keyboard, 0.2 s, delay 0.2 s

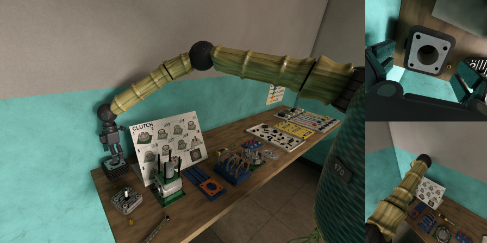R -326 528 714, -1 100 0, 65 0 -76, 112. Base. Camera 642, 2 41 91, 100 -4 0

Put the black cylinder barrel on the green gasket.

> d2 f22 s2
